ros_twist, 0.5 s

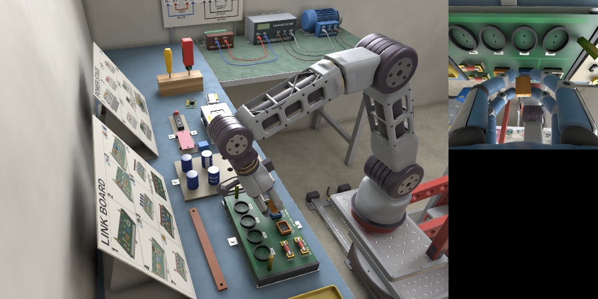R 758 61 78, -41 3 -91, 3 -100 -4, 21, tips 18 -18 147, 18 18 146, -18 20 147, -18 -20 147. Base. Camera 1037 591 715, -23 -75 -62, -96 29 0

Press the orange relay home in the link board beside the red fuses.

twist: {linear: {x: -0.009, y: 0.085, z: -0.014}, angular: {x: -0.09, y: 0.53, z: -0.04}}
gripper: {position: 0.021}
thumb: {thumb_x: 0.000, thumb_y: 0.000, thumb_z: 0.000}
index: {index_x: 0.000, index_y: 0.000, index_z: 0.000}
middle: {middle_x: 0.000, middle_y: -0.002, middle_z: -0.002}
ring: {ring_x: 0.000, ring_y: 0.002, ring_z: -0.002}
cmd_vel: {linear: {x: 0.000, y: 0.000}, angular: {z: 0.000}}
